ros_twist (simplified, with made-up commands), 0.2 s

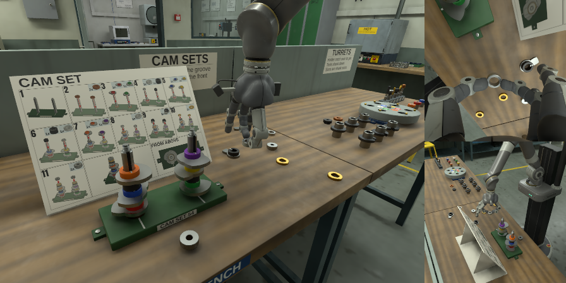R 547 58 103, 2 -1 -100, 84 -53 2, 22, tips 0 -26 158, 30 95 176, 0 20 160, -30 95 176. Camera 206 516 362, 65 -63 -43, -68 -73 3

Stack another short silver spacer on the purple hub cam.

twist: {linear: {x: 0.020, y: 0.205, z: 0.176}, angular: {x: 0.00, y: 0.00, z: 0.00}}
gripper: {position: 0.008}
thumb: {thumb_x: 0.000, thumb_y: 0.000, thumb_z: 0.000}
index: {index_x: 0.000, index_y: 0.000, index_z: 0.000}
middle: {middle_x: 0.000, middle_y: 0.000, middle_z: 0.000}
ring: {ring_x: 0.000, ring_y: 0.000, ring_z: 0.000}
